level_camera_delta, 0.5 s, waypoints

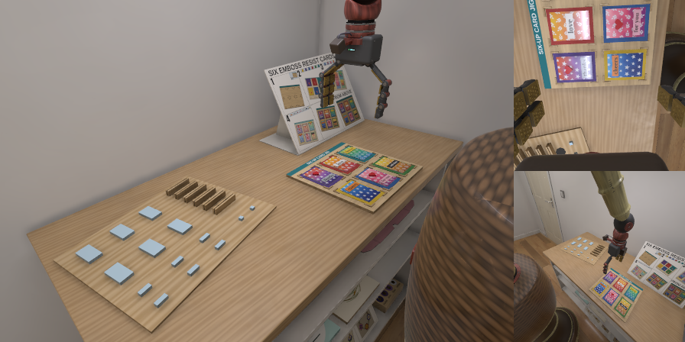R 222 273 768, -1 100 0, 70 1 -72, 132. Base. Camera 489, -2 49 87, 100 5 0

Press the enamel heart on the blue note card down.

done
